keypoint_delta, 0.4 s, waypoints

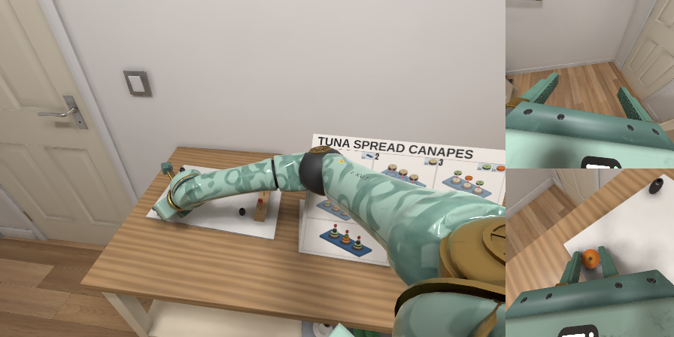R -251 515 473, -53 74 41, 60 -2 80, 33. L -589 215 -266, -81 43 40, 49 12 86, 110. Base. Head -38 38. Camera 539, 0 61 79, 100 0 0

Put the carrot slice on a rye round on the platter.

R500487499504499505498500496 B500500500
